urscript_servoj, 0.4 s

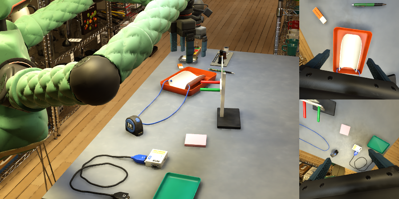R joints 151 67 -125 115 -61 102 -135, 584 -415 360, 0 0 -100, 0 -100 0, 110. L joints 109 30 -108 83 -73 84 -104, 895 124 149, -1 0 -100, 44 -90 0, 110. Torso joints 563. Camera -23 -1717 871, 32 85 -43, 93 -36 -2
servoj([2.6408, 1.1696, -2.1730, 2.0141, -1.0660, 1.7761, -2.3643]) # right
rq_move(0) # right
servoj([1.9035, 0.5225, -1.8784, 1.4409, -1.2669, 1.4718, -1.8226]) # left
rq_move(0) # left
set_torso([0.563])

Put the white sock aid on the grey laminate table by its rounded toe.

servoj([2.6422, 1.1710, -2.1725, 2.0152, -1.0656, 1.7771, -2.3636]) # right
servoj([1.8439, 0.4971, -1.9038, 1.3668, -1.2930, 1.4223, -1.7690]) # left
